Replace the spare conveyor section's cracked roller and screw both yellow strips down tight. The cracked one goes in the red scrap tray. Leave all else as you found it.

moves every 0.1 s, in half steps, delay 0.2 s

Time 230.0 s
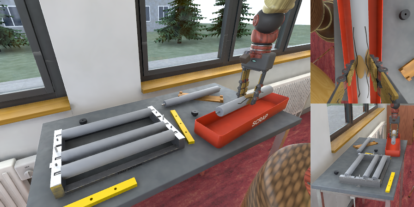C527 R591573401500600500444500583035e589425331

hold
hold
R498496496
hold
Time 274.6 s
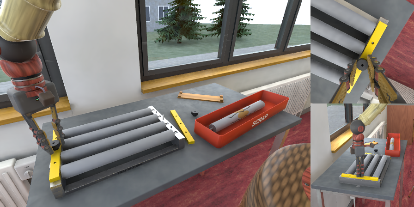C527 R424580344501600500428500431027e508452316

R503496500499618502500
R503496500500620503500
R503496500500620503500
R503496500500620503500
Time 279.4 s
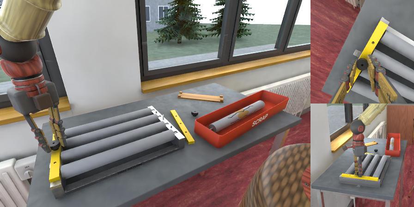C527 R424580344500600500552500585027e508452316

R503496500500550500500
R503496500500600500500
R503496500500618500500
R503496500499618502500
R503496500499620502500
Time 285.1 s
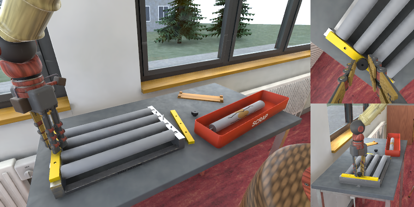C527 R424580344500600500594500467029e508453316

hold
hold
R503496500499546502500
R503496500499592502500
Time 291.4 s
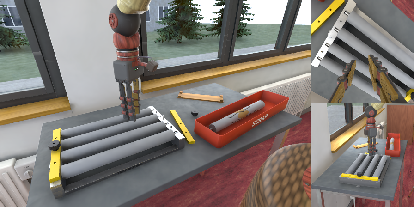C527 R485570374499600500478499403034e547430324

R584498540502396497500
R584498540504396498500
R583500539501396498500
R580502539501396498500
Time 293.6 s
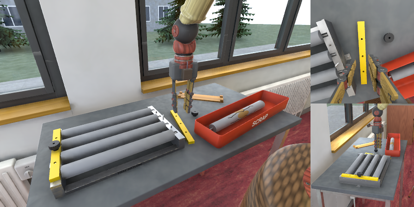C527 R525579393500600500598500521034e560430334

R503546500
R502550497
R501544498
R501532498
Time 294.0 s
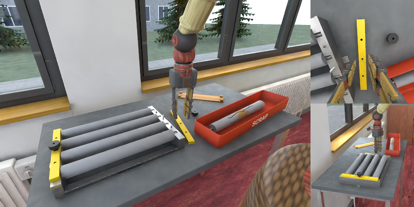C527 R525589393500600499598500522034e557435339

R501524498502500501478
R501516498
R501510498
hold
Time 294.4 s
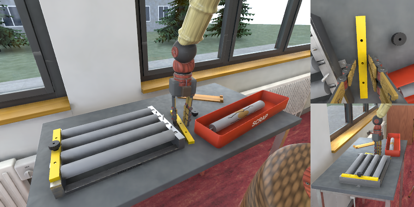C527 R525595393500600500598500522034e555439342

hold
hold
hold
hold
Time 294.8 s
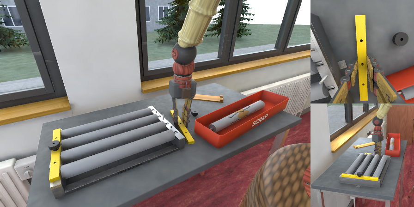C527 R525596393500600500598500522022e555439342

hold
R503486500
R503470500
R501446498
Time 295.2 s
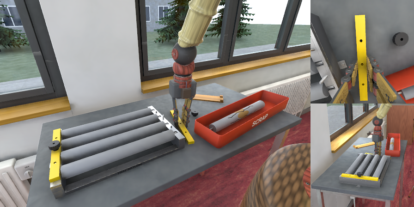C527 R525596393500600500598500522021e555439342

R502428497
R501414498
R498412499
R483428493498494499500
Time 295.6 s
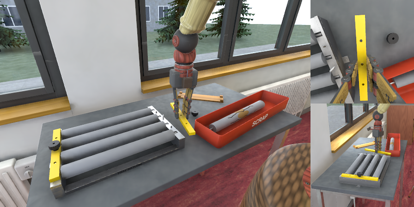C527 R525581393500600501598500522021e560431334

R463452486498484499500
R439476479500476500500
R425492474500470500500
R437510475499472502500
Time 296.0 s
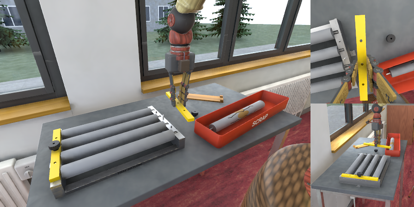C527 R519570391500600500596500529021e561427329

R457520484499480502500
R483522493
R498516499
R504508498500500503500
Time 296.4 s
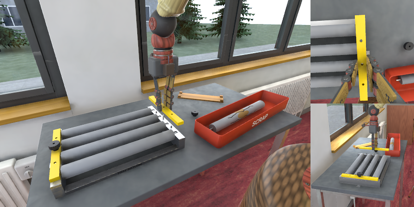C527 R506574387501600500589499546021e553430330

hold
hold
hold
R502500501
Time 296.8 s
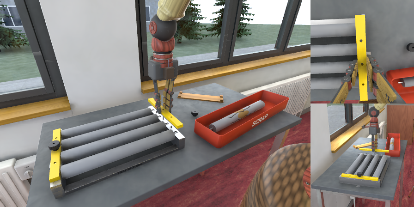C527 R507575387500600500589500546021e553430330

R503504502
R504510501
R503514500
R503514500
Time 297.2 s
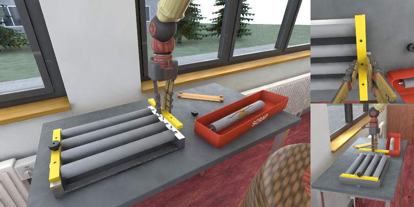C527 R506576387500600500589500546021e553431331

R503514500
R503514500
R501514498
R501514498
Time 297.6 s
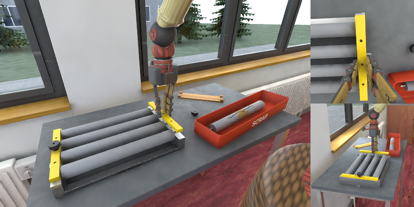C527 R507580387500600500589500546021e552432332

R503514500
R502510501
R502504501
R503502500
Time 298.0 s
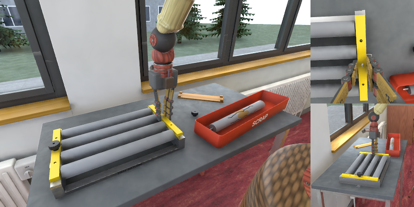C527 R507584387500600500589500546021e550434334

hold
hold
R503500500500500500512
hold
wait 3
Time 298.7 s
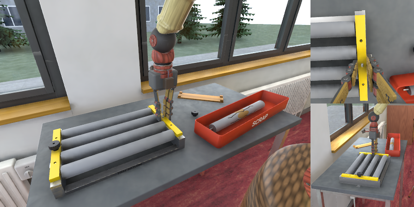C527 R507584387500600500589500546021e550435334

R503496500
hold
hold
hold
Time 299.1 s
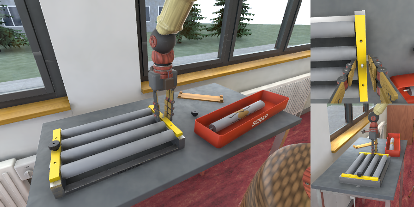C527 R507585387500600500589500546033e550435335

hold
R501486498
R501472498500500500510
R503450500
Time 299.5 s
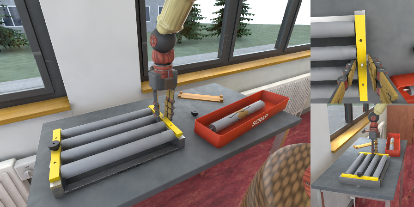C527 R507584387500600500589500546033e550435335

R504438501500504500500
R508442503500518500500
R512458504500540500500
R519478511500568500500
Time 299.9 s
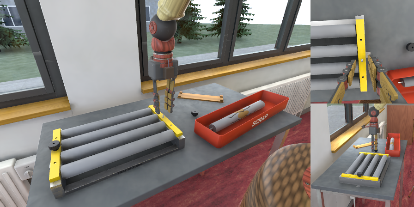C527 R507573387500600500591500540036e554429329

R528492520499592502500
R538498527499604502500
R549498532500608500500
R556496535500608500500
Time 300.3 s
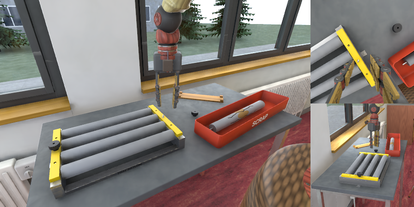C527 R512570391500600500598500478043e558428330

R559496537500606500500
R560498540500606500500
R560498540500608500500
R558498539500608500500
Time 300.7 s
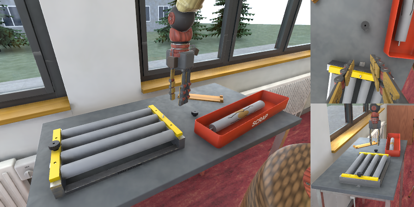C527 R523570398500600500560500420043e561428332

R557498538500606500500
R550502533500606500500
R544508528500608500500
R534522521501606498500
